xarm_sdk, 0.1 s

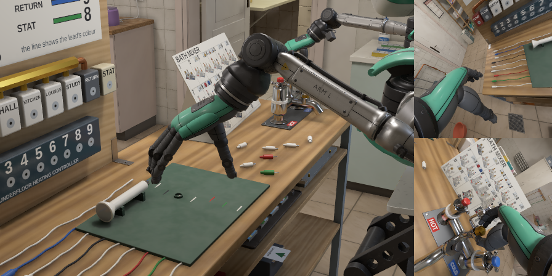R 552 -577 162, 17 -10 -98, 86 51 10, 27, tips 15 26 124, 24 68 125, 6 69 125, -9 40 62, -21 40 56. L 312 494 273, 1 0 -100, -88 -47 -1, 96, tips 15 12 123, 21 -106 124, 4 -106 125, -13 -107 122, -28 -104 102. Base. Camera -101 1195 648, 45 -81 -36, -88 -48 0
right.set_servo_cartesian([552.4, -576.7, 162.0, 174.4, 10.0, 119.6])
right.set_gripper_position(243)
right.move_thumb(14.8, 25.9, 123.9)
right.move_index(23.8, 68.0, 125.3)
right.move_middle(6.3, 68.8, 125.2)
right.move_ring(-9.4, 39.8, 61.9)
right.move_little(-21.4, 39.5, 56.2)
left.set_servo_cartesian([311.7, 493.6, 273.5, -179.5, -0.3, -61.6])
left.set_gripper_position(850)
left.move_thumb(15.0, 12.0, 123.1)
left.move_index(21.1, -105.7, 124.2)
left.move_middle(4.0, -106.2, 125.3)
left.move_ring(-12.5, -106.9, 121.5)
left.move_little(-28.1, -104.4, 102.2)
base.move(0.0, 0.0, 0.0)

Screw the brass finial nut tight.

right.set_servo_cartesian([552.4, -576.7, 161.6, 174.5, 9.9, 119.5])
right.set_gripper_position(185)
right.move_thumb(14.8, 29.9, 123.9)
right.move_index(23.8, 63.0, 125.3)
right.move_middle(6.3, 63.8, 125.2)
right.move_ring(-10.4, 39.9, 65.9)
right.move_little(-21.4, 39.5, 59.2)
left.set_servo_cartesian([311.9, 493.6, 273.4, -179.5, -0.3, -61.7])
